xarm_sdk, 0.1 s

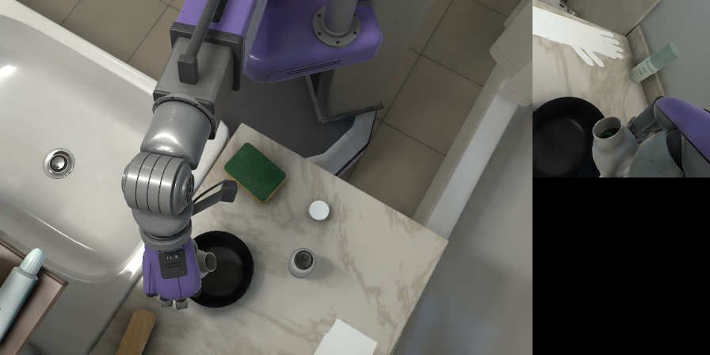R 313 556 105, 14 -16 -98, 8 99 -15, 36, tips 16 18 122, 21 68 123, 5 70 122, -13 68 119, -27 64 108. Camera 198 653 911, -5 -25 -97, -97 24 -1
arm.set_servo_cartesian([312.9, 555.6, 104.8, -171.1, 8.5, 176.8])
arm.set_gripper_position(331)
arm.move_thumb(15.5, 17.9, 122.1)
arm.move_index(20.6, 67.8, 123.3)
arm.move_middle(4.5, 70.5, 122.1)
arm.move_ring(-13.0, 68.1, 118.9)
arm.move_little(-27.1, 63.5, 107.6)

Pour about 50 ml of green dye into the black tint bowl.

arm.set_servo_cartesian([314.6, 555.3, 98.4, -170.1, 16.0, 177.0])
arm.set_gripper_position(195)
arm.move_thumb(18.6, 53.0, 110.0)
arm.move_index(20.0, 47.0, 118.0)
arm.move_middle(4.7, 62.6, 119.9)
arm.move_ring(-12.7, 65.2, 118.2)
arm.move_little(-27.1, 64.2, 107.6)
